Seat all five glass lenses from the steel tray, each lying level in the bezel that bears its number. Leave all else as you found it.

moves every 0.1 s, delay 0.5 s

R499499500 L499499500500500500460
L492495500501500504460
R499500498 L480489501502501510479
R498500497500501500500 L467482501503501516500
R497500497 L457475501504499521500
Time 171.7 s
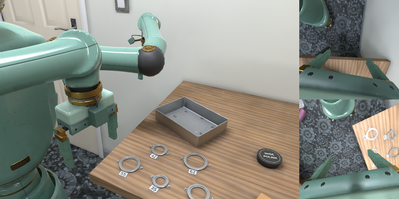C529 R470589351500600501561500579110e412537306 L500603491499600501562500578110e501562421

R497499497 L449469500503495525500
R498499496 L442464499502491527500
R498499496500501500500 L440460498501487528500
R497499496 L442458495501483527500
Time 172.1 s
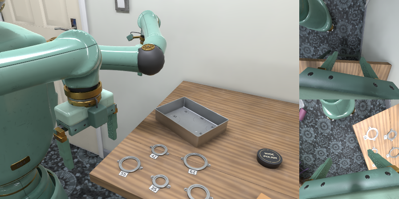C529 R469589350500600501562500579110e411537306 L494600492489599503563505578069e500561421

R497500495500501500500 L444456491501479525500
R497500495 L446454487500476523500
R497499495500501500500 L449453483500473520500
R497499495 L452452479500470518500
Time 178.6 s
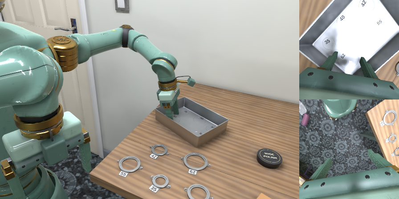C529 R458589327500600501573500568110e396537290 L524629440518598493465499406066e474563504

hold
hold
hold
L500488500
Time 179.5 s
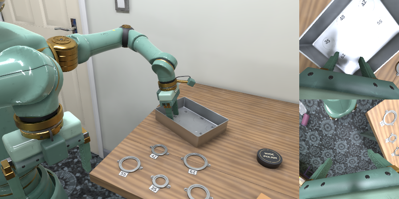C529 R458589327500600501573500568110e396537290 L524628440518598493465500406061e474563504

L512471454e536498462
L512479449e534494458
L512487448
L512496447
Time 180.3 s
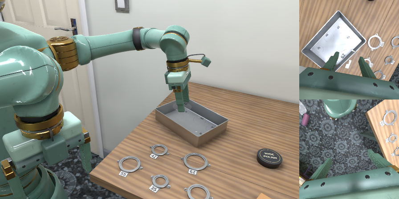C529 R459589327500600501573500568110e396537290 L530601415518598493465500406061e490561488

L505537477
L503535488
L502529495
L501522499
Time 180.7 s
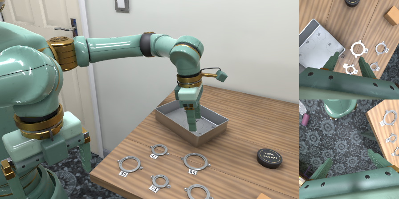C529 R458589327500600501573500568110e396537290 L535605392518598493465500406061e500561466

L499512500
hold
R499499500
hold
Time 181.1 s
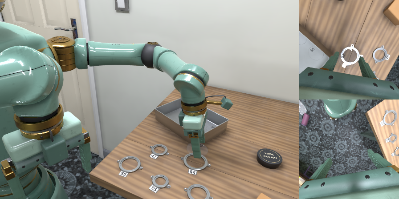C529 R459589327500600501573500568110e396537290 L537621383518598493465500406061e503568456

L500500500
L499504498
L497508496
L497508497
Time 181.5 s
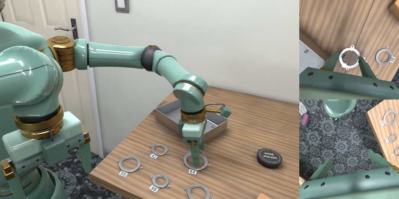C529 R458589327500600501573500568110e396537290 L537625383518598493465500406061e502571456

L499505499
hold
hold
hold
hold
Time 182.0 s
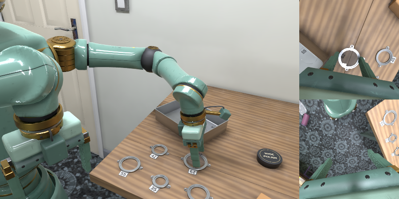C529 R458589327500600501573500568110e396537290 L537627382518598493465499406061e502572455

L500499501500500500506
hold
L499499500
L499499500
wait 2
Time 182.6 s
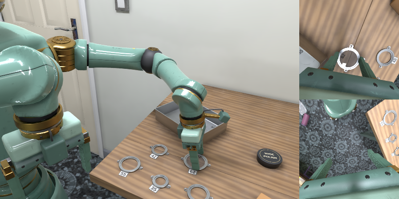C529 R458589327500600501573500568110e396537290 L536629381518598493465500406061e502573455

L500488501
L500474503
L501461508
L502454515500501500495
L505456525
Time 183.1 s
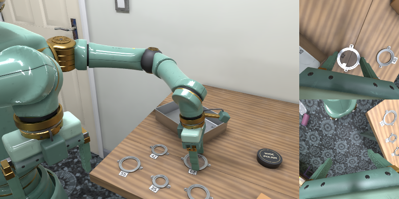C529 R458589327500600501573500568110e396537290 L536628382518598493465500406067e502573455

L507465534500501500500
L509482541500502500500
L509499543
L508513538
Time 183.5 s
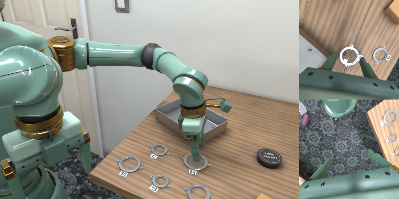C529 R458589327500600501573500568110e396537290 L537621383518598493465500406067e503568456

L507521530
L505521522500501500500
L503516515
L501508508
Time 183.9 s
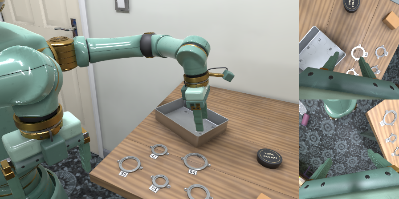C529 R458589327500600501573500568110e396537290 L540604397519598492463499407062e500561467

hold
hold
L500512500
L499525501
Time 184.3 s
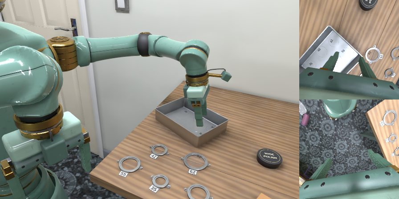C529 R458589327500600501573500568110e396537290 L544612411518598492462499408062e496564478

L499529501
L499527501
L499520500501500500500
L500512500
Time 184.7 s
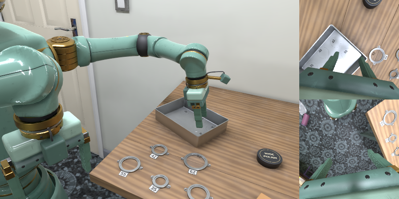C529 R458589327500600501573500568110e396537290 L544614413518598492462499408062e495565479

L500506500
hold
L499500500
hold
